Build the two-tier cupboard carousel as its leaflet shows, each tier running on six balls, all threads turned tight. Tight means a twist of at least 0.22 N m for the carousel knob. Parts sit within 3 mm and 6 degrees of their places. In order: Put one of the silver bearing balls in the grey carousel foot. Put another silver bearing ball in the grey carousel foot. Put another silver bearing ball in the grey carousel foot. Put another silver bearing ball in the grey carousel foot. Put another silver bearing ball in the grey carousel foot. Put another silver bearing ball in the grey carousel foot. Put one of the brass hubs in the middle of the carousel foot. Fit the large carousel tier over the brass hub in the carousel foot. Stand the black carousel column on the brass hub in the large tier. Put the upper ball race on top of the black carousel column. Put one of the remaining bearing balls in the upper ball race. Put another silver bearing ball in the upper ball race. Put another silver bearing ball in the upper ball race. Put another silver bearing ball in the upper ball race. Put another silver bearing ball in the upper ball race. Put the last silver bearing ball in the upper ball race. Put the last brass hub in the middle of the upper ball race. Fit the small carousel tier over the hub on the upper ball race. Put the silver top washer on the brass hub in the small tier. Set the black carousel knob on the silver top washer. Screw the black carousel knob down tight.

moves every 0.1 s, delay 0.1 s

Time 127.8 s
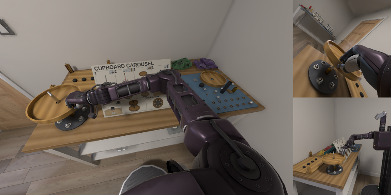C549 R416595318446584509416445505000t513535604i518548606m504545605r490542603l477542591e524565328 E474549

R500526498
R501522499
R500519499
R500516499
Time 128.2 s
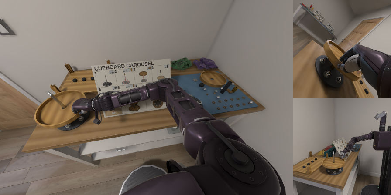C549 R416606318446584509416446505000t513535604i518548606m504545605r490542603l477542591e524574326 E474549

R500514498
R500510498
R500507498
R500504498t497527485l501499500
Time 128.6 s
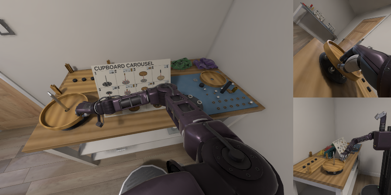C549 R416613318446584509416446505000t513535604i518548606m504545605r490542603l477542591e524580324 E474549

hold
hold
hold
R501497498
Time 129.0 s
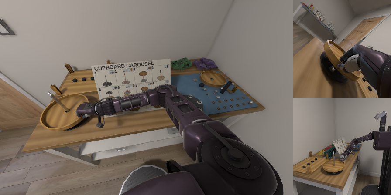C549 R416614318446584509416445505000t513535604i518548606m504545605r490542603l477542591e524580324 E474549

R502497498
R502499498
R501502498
R500503499
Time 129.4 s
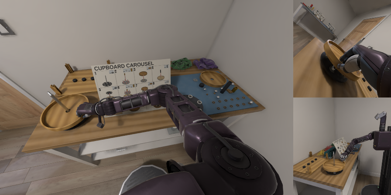C549 R416614318446584509416445505000t513535604i518548606m504545605r490542603l477542591e525580324 E474549

R500503499
hold
R500500498
hold
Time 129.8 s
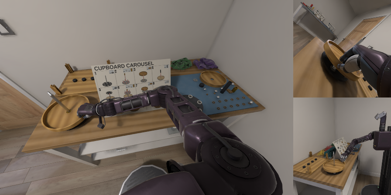C549 R416615318446584509416445505000t513535604i518548606m504545605r490542603l477542591e525581324 E474549

hold
R500503499
R500507499
R500509499
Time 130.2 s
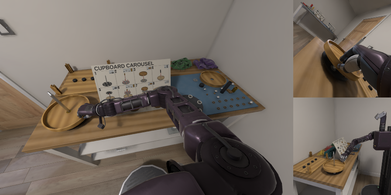C549 R416616318446584509416445505000t513535604i518548606m504545605r490542603l477542591e525582323 E474549

R499508499
R499505498t498526486l502499499
R500502498
hold
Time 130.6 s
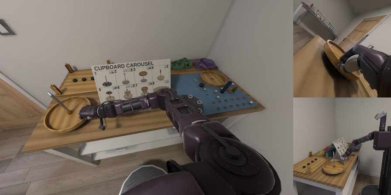C549 R416619318446584509416446505000t513535604i518548606m504545605r490542603l478542591e525584322 E474549

R500500499l500501500
hold
hold
hold
